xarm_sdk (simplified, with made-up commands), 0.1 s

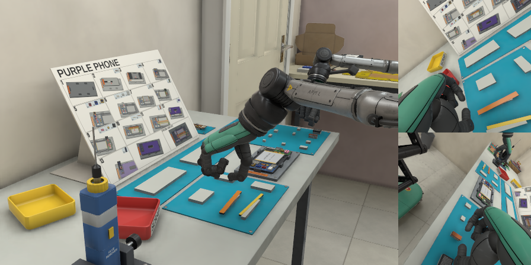R 492 -280 890, 0 0 -100, -1 100 0, 15, tips 17 26 106, 17 68 108, 7 43 74, -10 40 66, -22 39 59. L 522 298 926, 0 0 -100, -99 -15 0, 6, tips 18 -32 106, 18 -62 108, 7 -44 74, -10 -40 66, -21 -39 60. Base. Camera 216 945 1263, 46 -83 -31, -87 -49 1
right.set_servo_cartesian([491.9, -280.2, 890.2, 179.9, 0.0, -179.2])
right.set_gripper_position(130)
right.move_thumb(17.3, 25.8, 106.4)
right.move_index(17.4, 67.8, 108.0)
right.move_middle(6.5, 43.3, 74.4)
right.move_ring(-9.8, 40.2, 65.9)
right.move_little(-21.7, 39.3, 59.4)
left.set_servo_cartesian([522.4, 298.0, 925.8, 179.9, -0.2, -81.4])
left.set_gripper_position(53)
left.move_thumb(17.6, -32.0, 106.5)
left.move_index(17.9, -62.2, 107.8)
left.move_middle(6.6, -43.7, 73.9)
left.move_ring(-9.8, -39.9, 66.1)
left.move_little(-21.5, -38.7, 59.6)
base.move(0.0, 0.0, 0.0)

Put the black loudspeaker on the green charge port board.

right.set_servo_cartesian([488.6, -312.9, 880.8, 180.2, -0.1, -179.2])
right.set_gripper_position(132)
right.move_thumb(17.3, 26.2, 106.5)
right.move_index(17.4, 67.6, 107.9)
right.move_middle(5.7, 43.3, 74.2)
right.move_ring(-9.8, 40.2, 65.3)
right.move_little(-21.3, 39.4, 58.9)
left.set_servo_cartesian([522.5, 298.1, 925.6, 179.9, -0.2, -81.4])
left.set_gripper_position(55)
left.move_thumb(17.8, -32.0, 106.6)
left.move_index(17.9, -62.3, 107.8)
left.move_middle(6.6, -43.0, 73.6)
left.move_ring(-9.8, -39.8, 66.0)
left.move_little(-21.2, -38.7, 59.7)
base.move(0.0, 0.1, 0.0)
